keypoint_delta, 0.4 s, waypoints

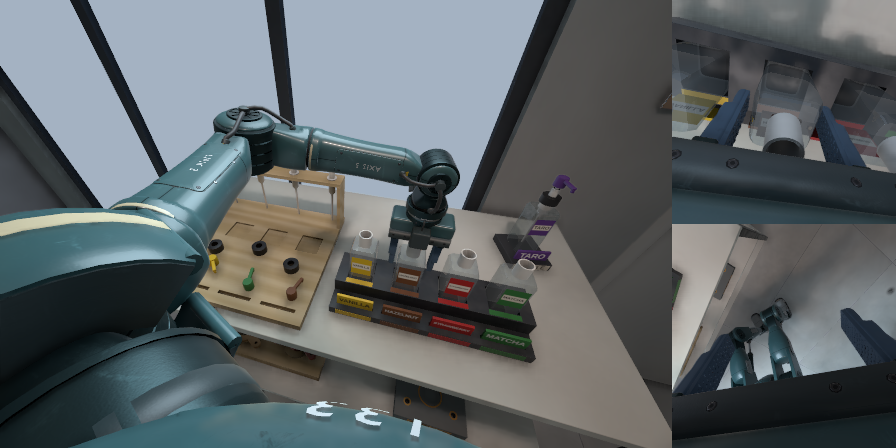R 468 184 -69, 0 100 0, 51 0 -86, 110. L 159 416 370, -1 100 0, 96 1 -28, 68. Base. Head 39 40. Camera 1335, 0 65 76, 100 0 0

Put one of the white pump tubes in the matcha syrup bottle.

R500500501 L499480500506500498498501502
